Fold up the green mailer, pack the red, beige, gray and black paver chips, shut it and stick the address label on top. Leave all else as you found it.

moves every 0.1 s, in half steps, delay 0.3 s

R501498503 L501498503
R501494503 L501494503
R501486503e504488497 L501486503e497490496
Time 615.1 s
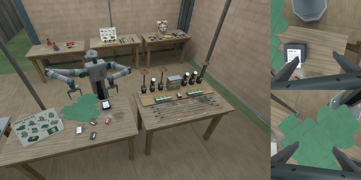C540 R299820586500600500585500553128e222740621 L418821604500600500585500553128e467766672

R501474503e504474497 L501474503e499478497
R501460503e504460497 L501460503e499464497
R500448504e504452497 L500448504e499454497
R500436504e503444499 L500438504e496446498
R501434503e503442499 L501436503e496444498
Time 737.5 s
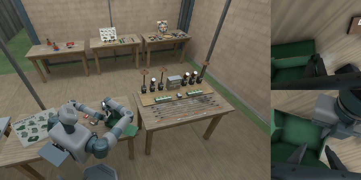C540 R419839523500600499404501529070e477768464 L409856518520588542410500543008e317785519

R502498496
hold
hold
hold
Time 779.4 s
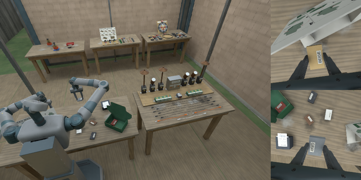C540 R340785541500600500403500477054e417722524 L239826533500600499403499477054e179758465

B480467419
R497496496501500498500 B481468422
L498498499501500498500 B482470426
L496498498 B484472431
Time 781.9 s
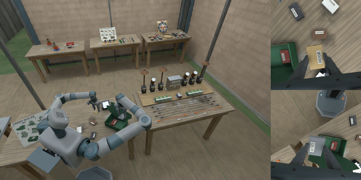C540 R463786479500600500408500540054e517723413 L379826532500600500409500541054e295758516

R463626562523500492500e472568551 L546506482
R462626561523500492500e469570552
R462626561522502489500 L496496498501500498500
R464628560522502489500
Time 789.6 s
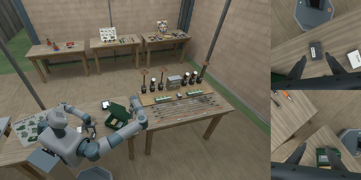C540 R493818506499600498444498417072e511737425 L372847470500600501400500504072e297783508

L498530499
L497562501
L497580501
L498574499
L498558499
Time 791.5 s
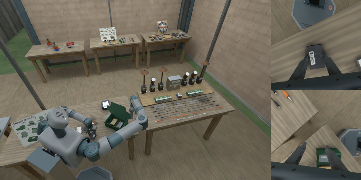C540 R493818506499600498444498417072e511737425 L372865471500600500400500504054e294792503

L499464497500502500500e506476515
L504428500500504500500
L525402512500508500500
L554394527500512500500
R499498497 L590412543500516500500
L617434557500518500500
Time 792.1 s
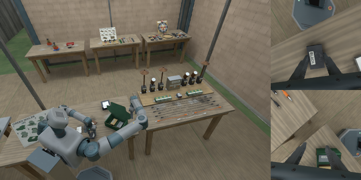C540 R493818506499600498444498417072e511737425 L372862471500600500400500505054e295789505

L632456563500518500500e614456522
L637464566501518498500
L639470567501518498500
L639474567501518498500
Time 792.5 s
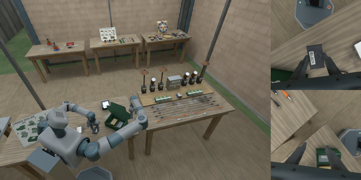C540 R493818506499600498444498417072e511737425 L386845477500600500401500513054e308780511

L640478568501518498500
L640482568502518496500
L641490571504518497500
L636502568504518497500
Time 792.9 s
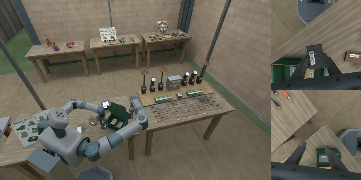C540 R493818506499600498444498417072e511737425 L407840488499600499403499523054e329773512

L618534560504518497500
L595566548504518497500e598512451
L556596531e566534454
L524604515504508497500e538546464
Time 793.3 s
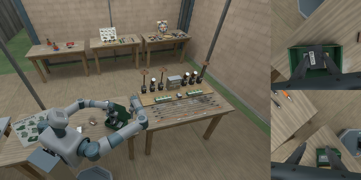C540 R493818506499600498444498417072e511737424 L435838501499600499406499535054e350769508

L502594505e515548472
L495572502501502498500
L496540500
L496516498
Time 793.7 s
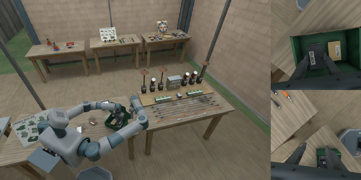C540 R493818506499600498444498417072e511737424 L448851508499600500409500542054e364773500

hold
hold
L496498498
L496498498500500500518
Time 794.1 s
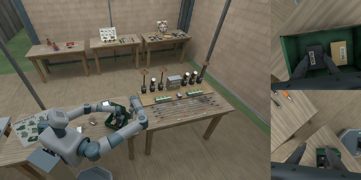C540 R493818506499600498444498417072e511737425 L448861508500600500410500543054e364778498

hold
hold
hold
hold
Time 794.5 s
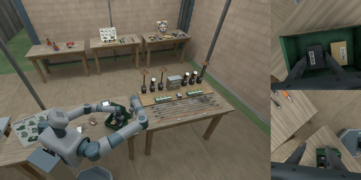C540 R493818506499600498444498417072e511737424 L448861508500600500410500543072e364778498

hold
L496492498
L496458498
L498414499
L497374501
L495352502e497420530
L485346510
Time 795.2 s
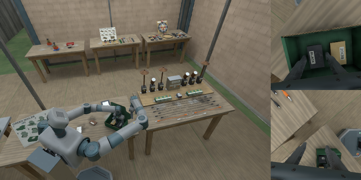C540 R493818506499600498444498417072e511737425 L448859508500600500410500543072e364777498

L472348521
L447364542
L424382563500502500500
L406402579499514502500
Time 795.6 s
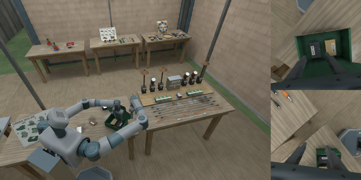C540 R493818506499600498444498417072e511737425 L447833509500600500410500543072e362765504

L398416585499532502500e421448536
L399432584497562505500e427450528
L402440583497590505500
L403450581496608507500
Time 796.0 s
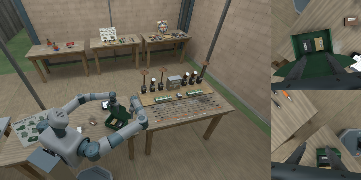C540 R493818506499600498444498417072e511737425 L434813520500600500412500547072e351754511

L403456581496614507500
L402462583496614507500
L403476581496614507500
L417514568496616507500e457472508
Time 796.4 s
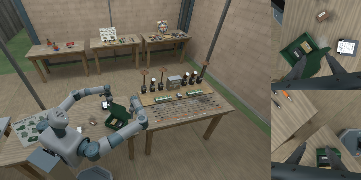C540 R493818506499600498444498417072e511737424 L417803535497600499448499585072e338746516

L438556550497610505500e466494504
L464594528498582504500
L483608511499550502500
L496582500
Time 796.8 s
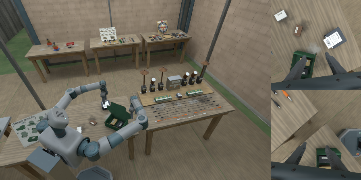C540 R493818506499600498444498417072e511737424 L402801548493600500514501599072e328741518

L498542499502508501500
L499510497
hold
hold
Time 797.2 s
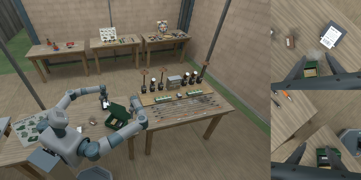C540 R493818506499600498444498417072e511737424 L399818551492600501543502590072e325747518

R471506511499498502462 L524508486498500499462
R445514525 L549516472497500501500
R430514532497498501500 L566516463
R434508528 L561508468496498503500
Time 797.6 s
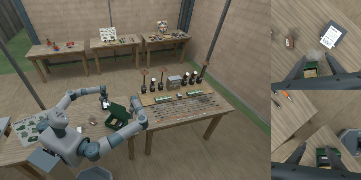C540 R493818506499600498444498417072e511737424 L399818551492600502543502590071e325747518

R454500518 L540500477
R476498507500500500500
hold
hold
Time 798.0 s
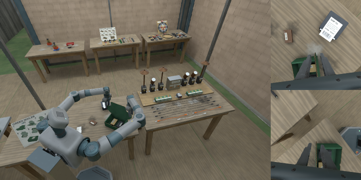C540 R482821511499600497445497416034e506739431 L410821546491600500543504590034e334749516

hold
R498498499500500500474 L498500499501500498466
hold
hold
